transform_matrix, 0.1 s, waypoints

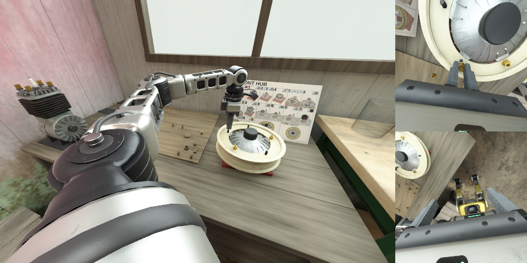R 340 25 488, 0 0 -100, 0 -100 0, 110. L 463 441 136, 0 0 -100, -62 -79 0, 13. Base. Head 60 35. Camera 85 76 449, 42 71 -57, 86 -51 0
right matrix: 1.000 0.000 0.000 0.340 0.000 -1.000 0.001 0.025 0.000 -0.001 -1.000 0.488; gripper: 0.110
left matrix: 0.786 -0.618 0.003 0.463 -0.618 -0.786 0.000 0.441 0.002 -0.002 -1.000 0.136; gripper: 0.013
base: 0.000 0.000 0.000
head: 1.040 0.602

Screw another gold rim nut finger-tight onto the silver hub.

right matrix: 1.000 0.000 0.000 0.340 0.000 -1.000 0.001 0.026 0.000 -0.001 -1.000 0.488
left matrix: 0.783 -0.622 -0.004 0.463 -0.622 -0.783 0.005 0.441 -0.006 -0.002 -1.000 0.124; gripper: 0.000
head: 1.038 0.601
